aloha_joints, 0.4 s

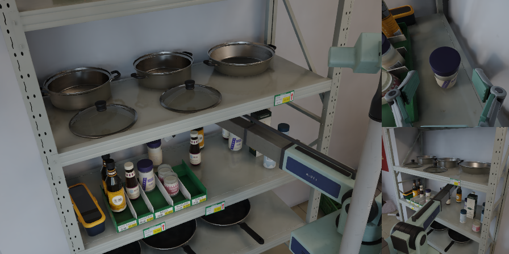R joints -14 93 171 171 54 -67 -70, 880 379 159, 23 82 -53, 96 -27 -1, 88. Torso joints 628. Base. Camera -533 889 1075, 78 -36 -51, -44 -89 -5
[-0.243, 1.622, 0.171, 0.171, 0.934, -1.167, -1.229, 0.92, 0.628, 0.000, 0.000, 0.000]

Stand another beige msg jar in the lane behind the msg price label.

[-0.285, 1.589, 0.180, 0.180, 0.933, -1.113, -1.230, 0.92, 0.628, 0.000, 0.000, 0.000]
